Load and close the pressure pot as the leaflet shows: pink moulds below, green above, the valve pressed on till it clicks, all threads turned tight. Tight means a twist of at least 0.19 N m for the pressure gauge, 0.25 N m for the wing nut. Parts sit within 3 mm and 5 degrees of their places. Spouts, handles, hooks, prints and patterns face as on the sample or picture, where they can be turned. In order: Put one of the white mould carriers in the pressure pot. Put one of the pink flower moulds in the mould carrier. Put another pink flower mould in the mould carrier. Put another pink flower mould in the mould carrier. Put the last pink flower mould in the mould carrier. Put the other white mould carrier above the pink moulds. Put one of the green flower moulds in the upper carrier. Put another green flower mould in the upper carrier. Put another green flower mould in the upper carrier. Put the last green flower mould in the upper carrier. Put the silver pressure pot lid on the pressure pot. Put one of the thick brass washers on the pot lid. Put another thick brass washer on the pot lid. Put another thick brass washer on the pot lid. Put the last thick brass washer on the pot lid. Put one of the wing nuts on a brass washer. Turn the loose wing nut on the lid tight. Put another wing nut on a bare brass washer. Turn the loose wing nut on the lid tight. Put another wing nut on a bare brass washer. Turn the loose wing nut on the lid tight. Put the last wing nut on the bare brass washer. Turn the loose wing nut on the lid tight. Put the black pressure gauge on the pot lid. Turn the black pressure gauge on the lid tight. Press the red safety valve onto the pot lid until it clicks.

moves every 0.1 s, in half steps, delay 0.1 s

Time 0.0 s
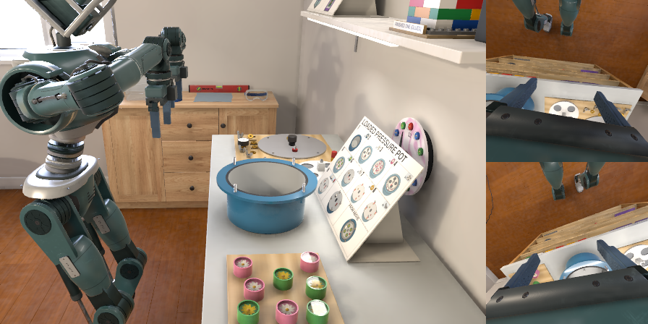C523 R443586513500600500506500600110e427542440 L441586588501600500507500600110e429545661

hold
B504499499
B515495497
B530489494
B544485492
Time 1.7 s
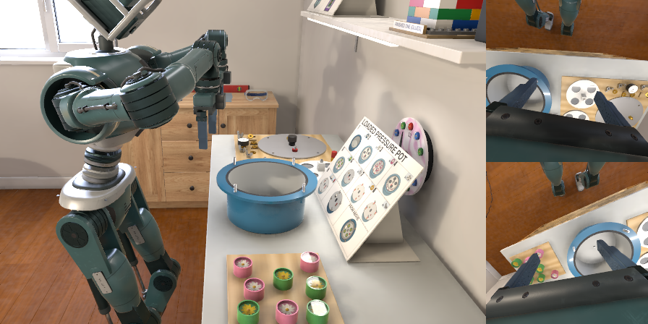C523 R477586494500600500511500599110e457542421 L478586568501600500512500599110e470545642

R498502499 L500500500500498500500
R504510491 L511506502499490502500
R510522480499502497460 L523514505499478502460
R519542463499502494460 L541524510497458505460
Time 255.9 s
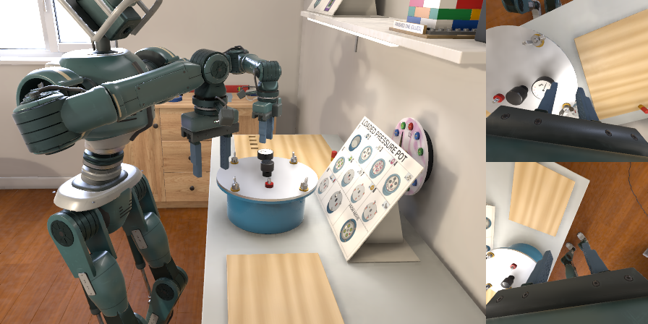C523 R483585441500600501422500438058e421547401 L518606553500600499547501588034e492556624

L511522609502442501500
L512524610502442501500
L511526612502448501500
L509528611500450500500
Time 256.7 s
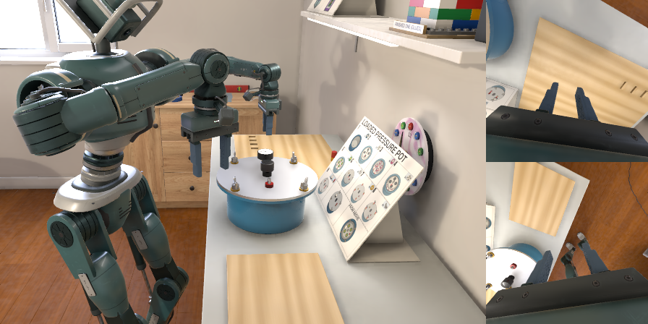C523 R483584441500600501422501438058e421548401 L522616600500600500474500596034e464562647

L511526612500450500500
L511526612503452499500
L512526610503452499500
L509526611502450501500
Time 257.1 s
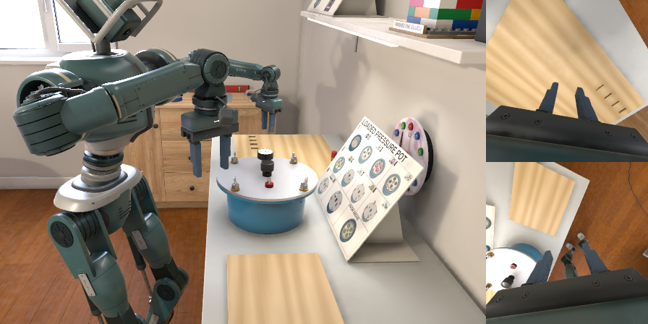C523 R483585441500600501422501438058e421548401 L524622623500600499441500581034e455562651

L509526611500450500500
L511526612501450498500
L512526610503450499500
L512524610503450499500
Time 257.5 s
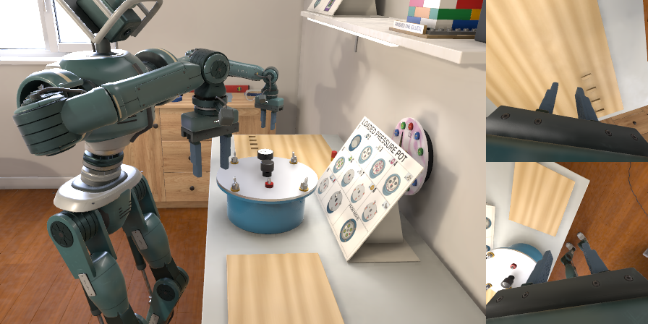C523 R483585441500600501422501438058e421548401 L526628647500600499416500554034e452562652

L511524609501452498500
L510524602501456498500
L509520589503460499500
L508514565502470501500
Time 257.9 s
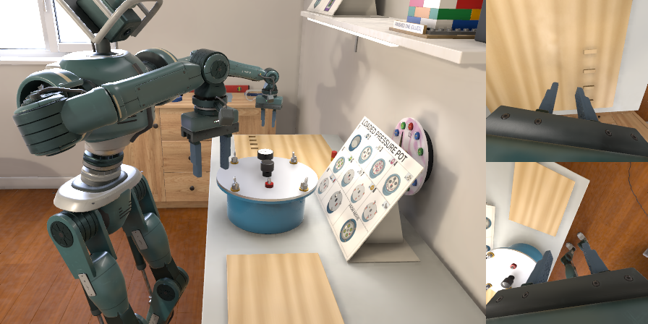C523 R483584441500600501422501438058e421548401 L528633670500600499402500521034e458562650

L506510542500480500500
L504504519
hold
L502500501503500499500
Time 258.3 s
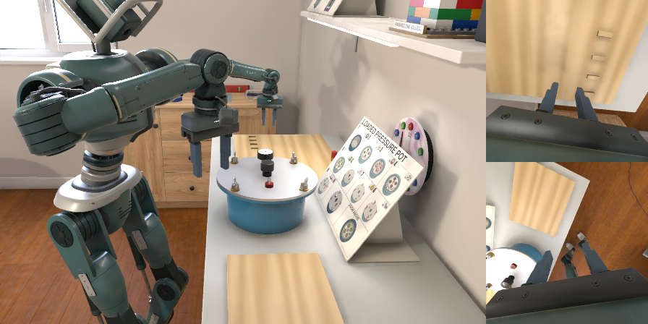C523 R483585441500600501422500438058e421548401 L529635680500600499400500505034e464564647

hold
L500500500500500500500
hold
hold
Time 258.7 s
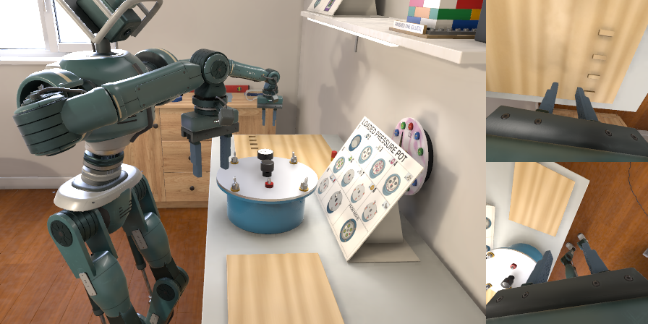C523 R483585441500600501422500438058e421548401 L530635680500600500400500505034e464564647

hold
B497503494
B492508483
B486514469
B481520458
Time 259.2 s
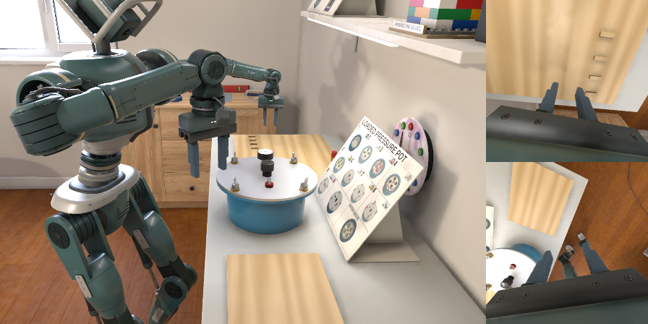C523 R480585441500600501420500440058e417548403 L532635679500600500400500507034e466564647

B477525447
B474529438
B471532431
B468535426
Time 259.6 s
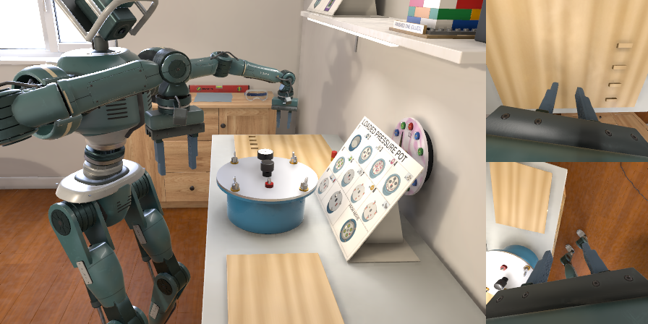C523 R462585442500600501412500452058e394548414 L548635670500600500402500521034e478564648

B467537422
B467538421
B467537422
B468536426
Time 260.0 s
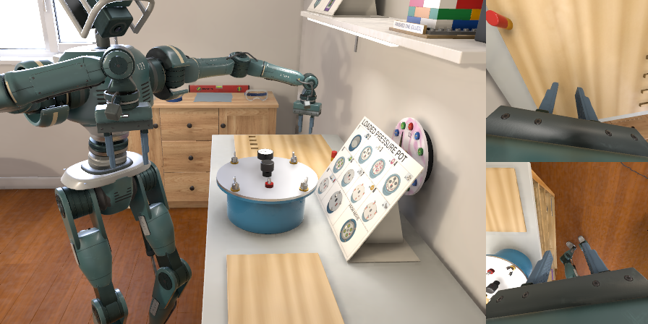C523 R434584450501600501404501473058e362548437 L570635653500600500410500543034e497564647

B471533431
B474529438
B477524447
B481520457
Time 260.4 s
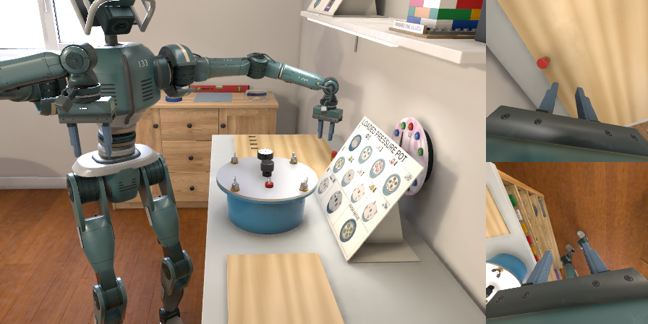C523 R412584462501600500400501493058e338548465 L586635633500600500420500560034e513564642

B486514469
B492508481
hold
hold
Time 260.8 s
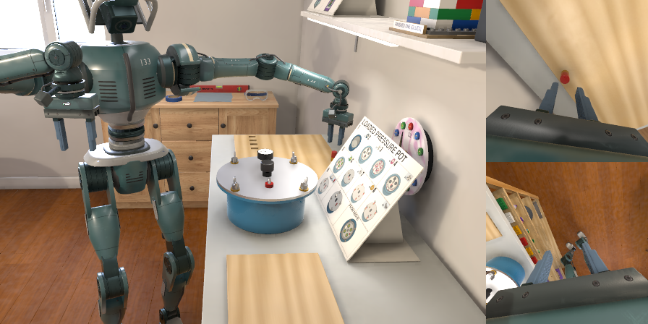C523 R402584470501600500400501503058e329548479 L592635622500600500427500568034e521564639

hold
hold
L500500500
hold
